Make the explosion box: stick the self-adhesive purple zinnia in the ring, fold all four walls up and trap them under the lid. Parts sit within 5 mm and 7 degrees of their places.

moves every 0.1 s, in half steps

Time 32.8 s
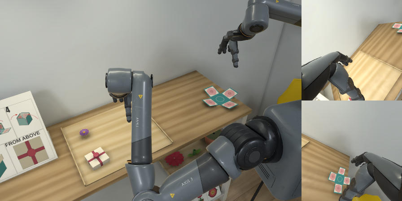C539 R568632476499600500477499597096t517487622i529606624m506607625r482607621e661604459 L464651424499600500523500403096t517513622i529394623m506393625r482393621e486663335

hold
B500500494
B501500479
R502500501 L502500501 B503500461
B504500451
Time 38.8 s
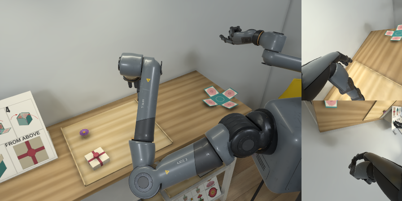C539 R590630534493491599405531496000t535577594i530610620m506540565r487538559e690649448 L475651446499600500509500400096t517513622i529394623m506393625r482393621e484663354

R602624522406552528500e511524487
R591622508411546522500e509524487
R574608500419536521500e500518494
R556592494425528521500e495518495
R542576487433522521500e491516498
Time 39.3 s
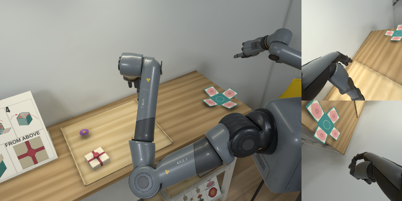C539 R611662534518564574402513513000t535577594i530610620m506540565r487538559e692655444 L475651446499600500509500400096t517513622i529394623m506393625r482393621e484663354

R530564480439518520500e491516498
R521552476445514518500e492512500
R512542474451508519500e494510500
R508532473457506517500e494510500
R506524474463504516500
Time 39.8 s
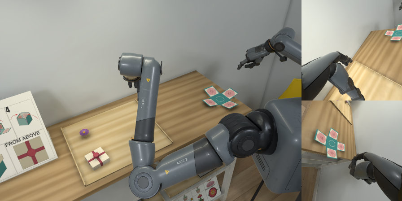C539 R615675526511592538402504518000t535577594i530610620m506540565r487538559e690659444 L475651446499600500509500400096t517513622i529394623m506393625r482393621e484663354

R504518476468502512500
R503514481476502510500
R500508485484502508500
R499504490489500505500
R501502496494500501500
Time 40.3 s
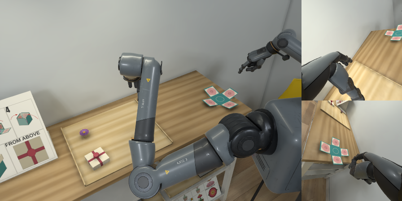C539 R615679521502598518402499518000t535577594i530610620m506540565r487538559e689660443 L475651446499600500509500400096t517513622i529394623m506393625r482393621e484663355

R500500498498500500500
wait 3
Lm500501500
Lm500512501r501507501
Lm500543489r503532498
Li500501500m500558465r505561475
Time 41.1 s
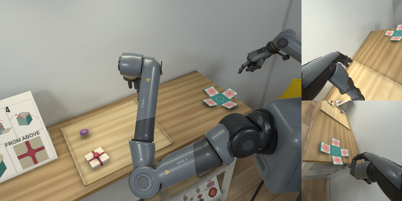C539 R615679520502598517402499519000t535577594i530610620m506540565r487538559e689660443 L475651446499600500509500400094t517513622i529394623m506410624r483404622e484663354

Lm500545456r504557450
Lm500521465r502533453
hold
Lm500502493r500501491
Lm500501495r500500495
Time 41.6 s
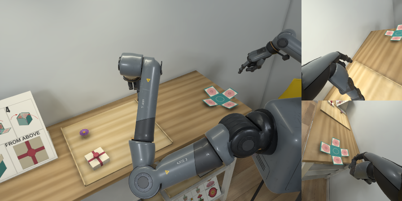C539 R615679520502598518402499519000t535577594i530610620m506540565r487538559e689660443 L475651446499600500509500400071t517513622i529395623m506456578r487461571e484663354

L492502500t500495501i499510501r500499496
L475506498500498500500t500490502i499516501
L454514497500496500500t500490501i499516497
R500500500 L429526495500494500500t500488500i499513490
L412536495500494500500t500489494i499513485
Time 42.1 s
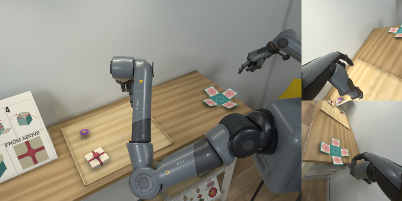C539 R615679520502598518402499519000t535577594i530610620m506540565r487538559e689660443 L466654445499600500511500401049t517501624i527415621m506456575r487460567e484663354

L408540496500494500500t500487488i500507490
L410540496500494500500t500488485i500503494
L412542495500494502500t500493495i500501499
L412542495500494502500t500494502i499508497m500500498r500500498
L410542496500492502500t500498497i500501499m500500501r500500499
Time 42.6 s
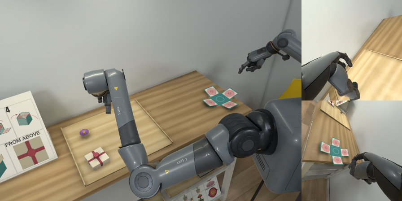C539 R615679521502598518402499519000t535577594i530610620m506540565r487538559e689660443 L441666444500600500517500401028t517485613i527424609m506456574r487460567e484664355

L410544496500492500500t500496496i500503498m500500499
L412546495500494500500t500501495i500496501m500500501r500500501e490482517
L414546495500494502500
L415546497500494502500t500502499
L419546498500494502500i500499500
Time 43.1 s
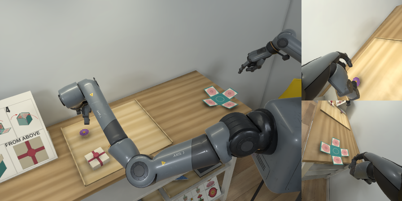C539 R615679520502598518402499519000t535577594i530610620m506540565r487538559e689660443 L417678443501600500522499403028t517484608i527423609m506456575r487460567e481659362

L429544497500494502500
L446538499500494502500
L465528501
L482518501
L494508500
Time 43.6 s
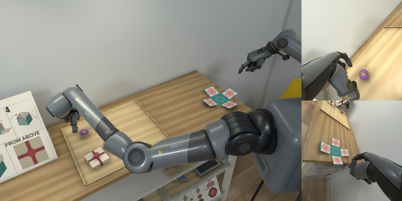C539 R615679521502598518402499519000t535577594i530610620m506540565r487538559e689660443 L404688442501600500526500403028t517484608i527423609m506456575r487460567e480656370

hold
hold
L505508505
L509518510
L512526514
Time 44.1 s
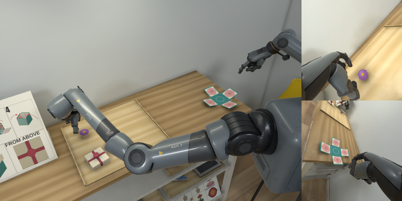C539 R615679520502598518402499519000t535577594i530610620m506540565r487538559e689660443 L405690443500600500526500403028t517484608i527423609m506456575r487460567e480658370

L512530516
L511536512500498500500
L508538508
L505536505
L503534503
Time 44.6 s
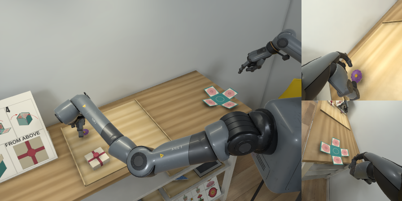C539 R615679521502598518402499519000t535577594i530610620m506540565r487538559e689660443 L407699446500600500527500404028t517484608i527423609m506456575r487460567e482662370

L500524502500500502500
L502516500
L502508500
hold
hold
Lt500497500i500503500
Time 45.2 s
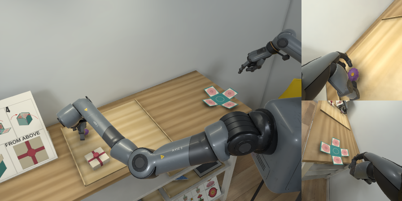C539 R615679521502598518402499519000t535577594i530610620m506540565r487538559e689660443 L407703447500600500527500404028t517484608i527423609m506456575r487460567e483664370

Lt500495500i500505500
hold
Lt500496500i500505500
Lt500500499i500501499
Lt500499499i500501499m500500497r500500497
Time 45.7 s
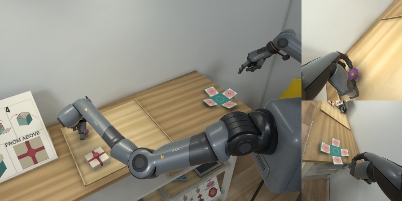C539 R615679520502598518402499519000t535577594i530610620m506540565r487538559e689660443 L407703446500600500527500404021t517480608i526429608m506456575r487460567e483664370

hold
Lt500497500i500502500m500500497r500500497
Li500503500m500500497r500500497
Lm500500497r500500497
Li500503499m500500497
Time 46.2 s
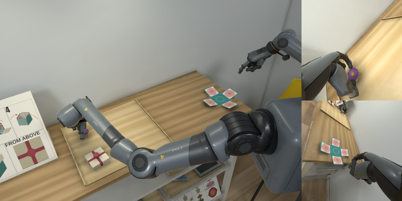C539 R615679521502598518402499519000t535577594i530610620m506540565r487538559e689660443 L407703447500600500527500404020t517480608i526429609m506456569r487460561e483664370

Lt501497499i500503499m500500497r500499498
hold
hold
hold
L500500498
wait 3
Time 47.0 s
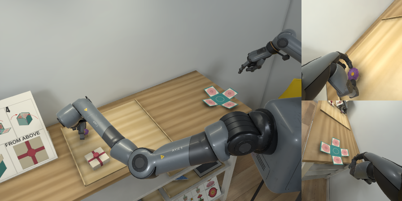C539 R615679521502598518402499519000t535577594i530610620m506540565r487538559e689660443 L407703446500600500527500404020t517479608i526429609m506456567r487459560e483664370

L509484502
L522466507
L552458518
L580460529
L593470534
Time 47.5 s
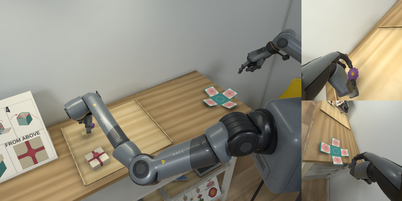C539 R615679520502598518402499519000t535577594i530610620m506540565r487538559e689660443 L417695450499600500527500404020t517479608i526429609m506456567r487459560e484666364

L598478537
L598486537
L598488537e511514485
L600492537e508512490
L600492537
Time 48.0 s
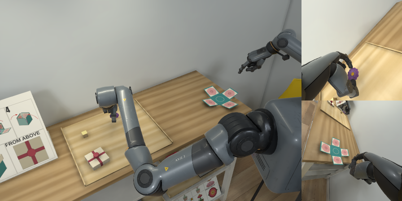C539 R615679521502598518402499519000t535577594i530610620m506540565r487538559e689660443 L444691460499600500527500404020t517479608i526429609m506456567r487459560e487671359

L598496537
L598496537
L600498537
L600498537
L598498537500502498500
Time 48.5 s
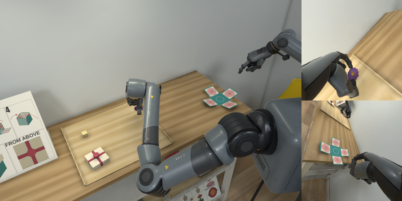C539 R615679521502598518402499519000t535577594i530610620m506540565r487538559e689660443 L472691470499600500527500404020t517479608i526429609m506456567r487459560e489674362

L598500537
L600502537
L600502537
L598500537
L600502537
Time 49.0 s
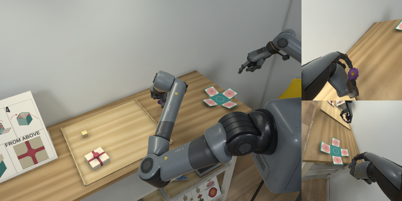C539 R615679520503598518402499519000t535577594i530610620m506540565r487538559e689660443 L499691480499600500527500404020t517479608i526429609m506456567r487459560e490677374

L600504537
L600504537
L600504537
L598504537
L598506537
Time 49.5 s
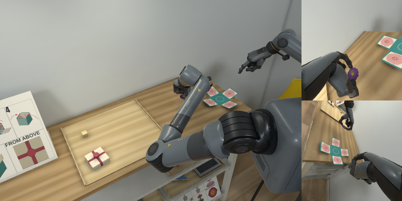C539 R615679521503598518402499519000t535577594i530610620m506540565r487538559e689660443 L526692490499600500527500404020t517479608i526429609m506456567r487459560e496680391

L600508537
L600508535
L598510535
L598512535
L598512535
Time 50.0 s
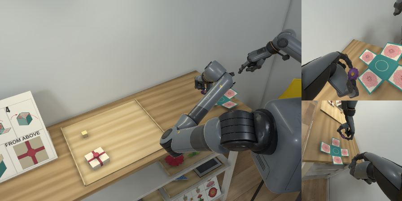C539 R615679521503598518402499519000t535577594i530610620m506540565r487538559e689660443 L550694499499600500527500404020t517479608i526429609m506456567r487459560e510682409

L588514531e550496549
L575516527
L550518518
L529518509
L513510503
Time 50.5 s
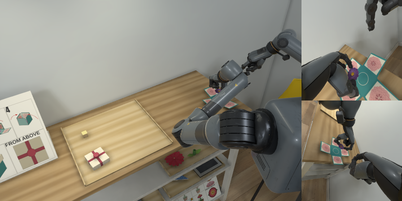C539 R616679521502598518402499519000t535577594i530610620m506540565r487538559e689660443 L570699507499600500527500404020t517479608i526429609m506456567r487459560e520682418

L502504500
L498500500
hold
hold
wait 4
L502508500
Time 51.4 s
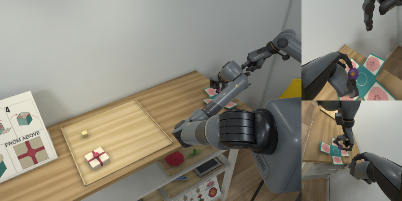C539 R615679521502598518402499519000t535577594i530610620m506540565r487538559e689660443 L571700507500600500527500404020t517479608i526429609m506456567r487459560e521682418

L506518499500498500500
L506528499500496500500
L504534501500496500500
L504532499500496500500
L502526500
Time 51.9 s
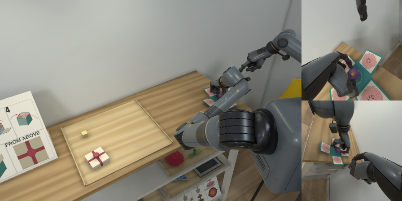C539 R615679521502598518402499519000t535577594i530610620m506540565r487538559e689660443 L572708507500600500530500405020t517479608i526429609m506456567r487459560e522684417

L500518500500498500500
L500512500
hold
hold
L500500498
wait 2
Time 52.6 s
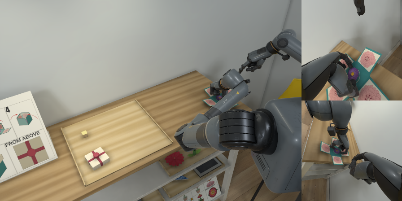C539 R615679521502598518402499519000t535577594i530610620m506540565r487538559e689660443 L572710507500600500531500405020t517479608i526429609m506456567r487459560e522685416

L501498498t500499500i500501500
L502496493500500498500t500501500i500499500
L502486493t500502500i500498500
L500472498t500503500i500497500
L500452500t500503500i500496500
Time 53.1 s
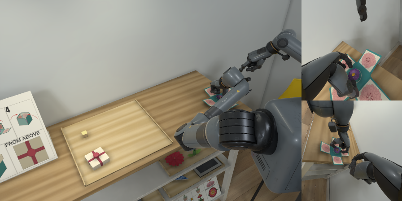C539 R615679521502598518402499519000t535577594i530610620m506540565r487538559e689660443 L572706506500600500531500405023t517481608i526427609m506456567r487459560e522685416

L500438500t500508504i501492504m500500504r500501503
L500440500t500512511i501487511m500500506r500501505e500480523
L500446500t500513514i501489514m500500506r500501505e499480521
L500462500i500494509m500500504r500500504
L500474500i500497504
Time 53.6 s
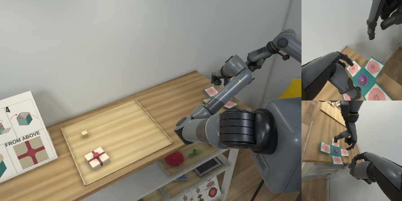C539 R615679521502598518402499519000t535577594i530610620m506540565r487538559e689660443 L572692506501600500531500405045t517496622i527413623m506456574r487460566e522681421

L500488500
Lm500500501
hold
hold
Lt504498501i500497500m500500501
Lt529483500i501488499m500500515r500501507
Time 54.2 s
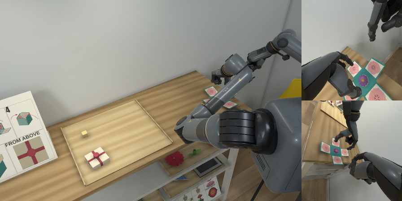C539 R615679521502598518402499519000t535577594i530610620m506540565r487538559e689660443 L572691506501600500531500405046t518496623i527411624m506457575r487459566e523680422

Lt552457489i503468490m500471544r500491533
Lt552434470i505455479m500419543r497450552
Lt522423456i504465480m500399514r492407531
L500498500t492439461i502482486m500422487r491406497
Lt482465478i501494494r494441477
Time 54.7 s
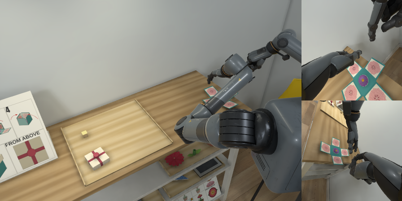C539 R615679521502598518402499519000t535577594i530610620m506540565r487538559e689660443 L572691506501600500531500405033t575412583i533364603m506361614r480377614e523680422

Lt488488494i500499499m500492494
Lt494502506i499506506m500523513r500504503
Lt491511513i498517514m500579512r505553522
Lt483517516i497522516m500603474r509596500
Lt476518512i498517511m500578446r507592458
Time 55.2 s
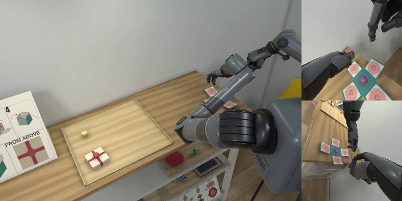C539 R615679521502598518402499519000t535577594i530610620m506540565r487538559e689660443 L572691506501600500531500405000t554409588i531376614m506429619r484410620e523680422

Lt482510506i499511506r504553443
Lt489505501i499508503
Lt497504501m500501493
Lt498503501i500503501m500499494r500500494
R493502496 L496498501498502500500r500499496
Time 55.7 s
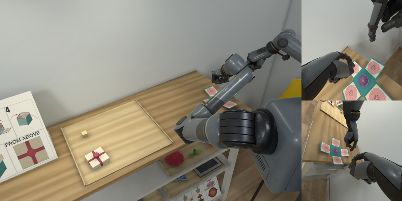C539 R615679521502598518402499519000t535577594i530610620m506540565r487538559e689660443 L572691506501600500531500405000t536422594i530390620m506461568r487463562e523680422

R478504487 L491492504495508497500
R459516475498498499500 L482490511492514492500
R440532466 L469490518487520489500
R428546460 L462492522483526488500
R430554460498500499500 L461494524482526486500
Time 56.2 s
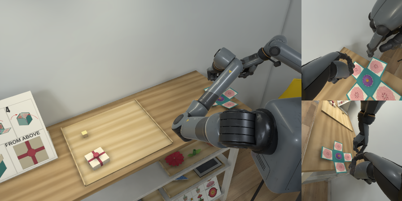C539 R603685514503599516402500518000t535577594i530610620m506540565r487538559e685664443 L566689509507599489515488402000t535422595i530390621m506460565r487462560e520677423

R439560462 L461498524484526485500
R449562470498498500500 L461500524484526485500
R464558478498498500500 L461504524482526486500
R481548488 L463506524482526486500
R493536496 L465512523484524485500
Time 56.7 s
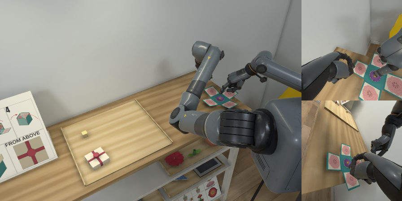C539 R591701507504599514401501517000t535577594i530610620m506540565r487538559e680671441 L556689515515594469488471405000t535422595i530390621m506460565r487462560e518671427

R500528498 L467518523484524485500
R500524498 L473524517484524487500
R500524500 L482526511487522489500
R500518500 L489526507490518492500
R502512500500500498500 L495518505492512494500
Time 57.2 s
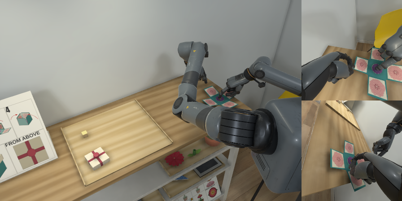C539 R591707507503599515401500517000t535577594i530612619m506540565r487538559e679673440 L550695518517587453465461415000t535422595i530390621m506460565r487462560e522663434

R502510500i500498501 L499512502495506497500
hold
R500510498 L498502500
Ri500496502
hold
Ri499495502
Ri499495502
Ri499494502 L499502502
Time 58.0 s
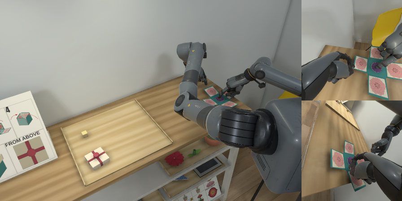C539 R590707506502599515401499517000t535577594i530612620m506540565r487538559e679674440 L550697519517585451462460417000t535422595i530390621m506460565r487462560e523662435

L499502504
Ri499494503
R504510499
Ri499494503
R502508500 L500502502
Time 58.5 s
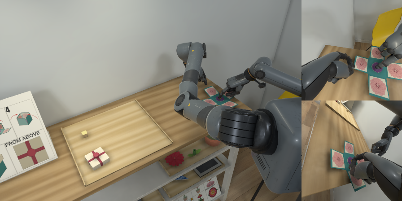C539 R590707506502599515401499517000t535577594i530612621m506540565r487538559e680674439 L550697519517585451462459417000t535422595i530390621m506460565r487462560e523662435

R501496498500500494500i499493502 L502512501500502498500
R509484496500500492500 L502524501
R532488488501500496500i499494501 L502526500
R551500481504500499500i500501499 L503520497
R541514483i501505498 L506510490
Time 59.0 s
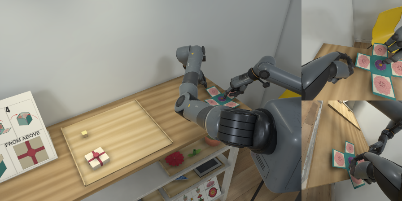C539 R596705504504599517402501517000t535577594i529604622m506540565r487538559e685674437 L550702519517585450461460417000t535422595i530390621m506460565r487462560e524663435

R519520493 L511502485
R502518500 L510496481
L510490481
Ri500501500 L509480479
L509472479
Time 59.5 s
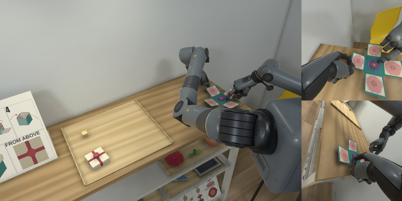C539 R599708503504598517402501517000t535577594i529609621m506540565r487537559e687675435 L553700514517585451461460417000t535422595i530390621m506460565r487462560e522667431

L511472479
L515476476
L517482469
L520486466
Ri500498501 L522494466
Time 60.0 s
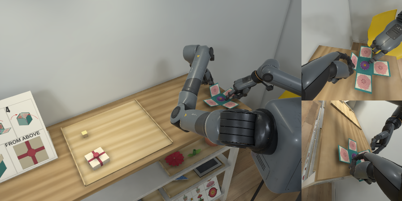C539 R599708503504598517401501517000t535577594i530611620m506540565r487537559e687675435 L557694506517585451461460417000t535422595i530390621m506460565r487462560e519671427

L521502468
R500504500 L517512471
L515520476
L512524481
L509522485500502498500
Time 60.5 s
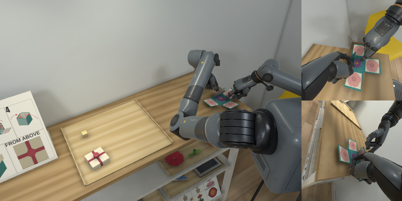C539 R599708503504598517401501517000t535577594i530611620m506540565r487537559e687675435 L561697500517585451461460417000t535422595i530390621m506460565r487462560e518677422

L506516490
L503510497
Ri500497501
L500502500
hold
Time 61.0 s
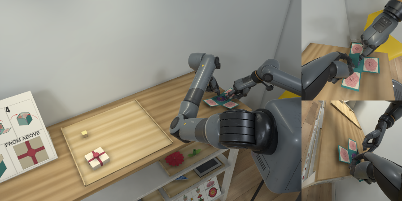C539 R599708503504598517402501517000t535577594i530611620m506540565r487537559e687675435 L563700498517585451460460417000t535422595i530390621m506460565r487462560e518678421

Ri500496501
L499498502
L497496505
L493490512
L487486524
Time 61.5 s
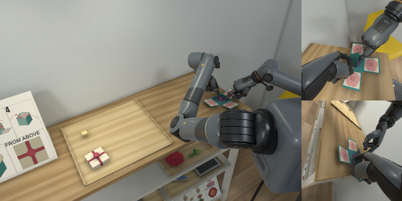C539 R599708503504598517402501517000t535577594i530611620m506540565r487537559e687675435 L562699499517585450460460417000t535422595i530390621m506460565r487462560e518677422

R502498500i500496501 L478488543
R503492497 L469492555
R508482490507500502500i500497501 L461496543504498501500
R511474479512500507500i500501500 L455498518513498501500
R514478459519500512500i500503500 L446500483521498501500
